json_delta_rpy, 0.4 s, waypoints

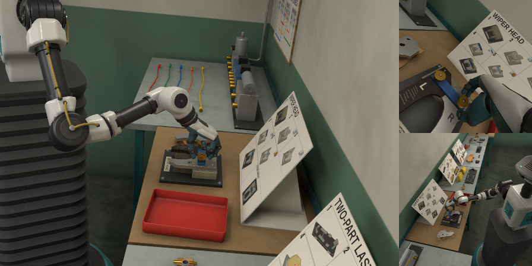R 437 -396 83, 0 1 -100, 98 -21 0, 36, tips 15 21 125, 24 72 126, 7 73 125, -10 40 63, -21 39 59. Base. Camera -193 -1529 764, 43 80 -42, 89 -44 9

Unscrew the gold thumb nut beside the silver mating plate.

{"arm": {"position": {"x": 0.0, "y": -0.3, "z": -0.9}, "rotation": {"roll": -0.4, "pitch": 0.4, "yaw": -52.4}, "grip": 0.36, "thumb": {"thumb_x": 0.0, "thumb_y": 3.1, "thumb_z": 0.0}, "index": {"index_x": 0.0, "index_y": -3.0, "index_z": 0.0}, "middle": {"middle_x": 0.0, "middle_y": -2.5, "middle_z": 0.0}, "ring": {"ring_x": 0.0, "ring_y": 0.0, "ring_z": 3.1}, "little": {"little_x": 0.0, "little_y": -0.2, "little_z": 1.4}}}
